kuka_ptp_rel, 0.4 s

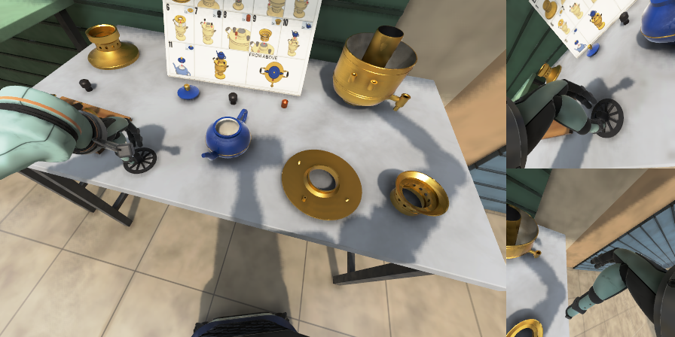R joints 162 100 -104 102 -160 146 -159, 520 -441 318, 0 0 -100, 50 -86 0, 81, tips 13 -10 103, 18 89 104, 3 90 105. L joints 71 70 -40 124 81 -102 97, 581 208 36, 0 0 -100, -100 -1 0, 32, tips 13 -17 105, 20 -62 105, 5 -62 105. Torso joints 59. Base. Camera 292 -10 398, 53 -9 -84, -9 -99 4

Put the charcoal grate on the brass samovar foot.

R: PTP_REL {A1 0.06, A2 0.06, A3 -0.02, A4 0.05, A5 -0.07, A6 0.08, A7 -0.08}
L: PTP_REL {A1 -1.57, A2 -0.52, A3 -0.41, A4 -0.25, A5 -2.41, A6 1.41, A7 -0.58}
L: GRIP(31.8)
